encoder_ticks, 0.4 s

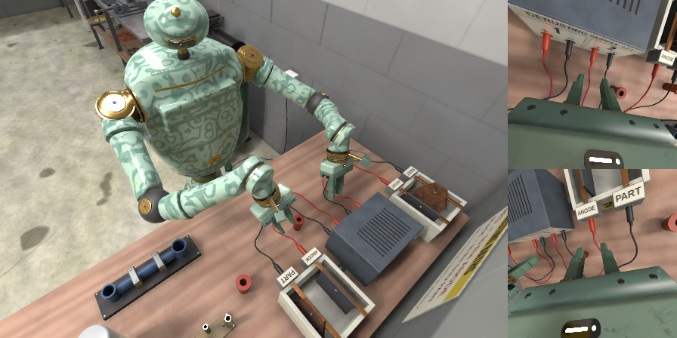R joints 69 12 -52 87 86 -114 -83, 570 -19 176, 37 25 -89, 0 -96 -27, 30. L joints 61 38 -47 96 92 -106 -102, 568 207 135, 37 -20 -91, -1 -98 21, 30. Torso joints 398. Base. Camera 801 -320 842, -51 41 -76, 62 79 0
2835,2185,1453,3040,3032,756,1101,30,2739,2479,1514,3143,3090,844,885,30,398,0,0,2048

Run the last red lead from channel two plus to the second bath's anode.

2858,2209,1457,3114,3117,675,1195,30,2754,2517,1528,3216,3163,781,954,30,399,0,0,2048
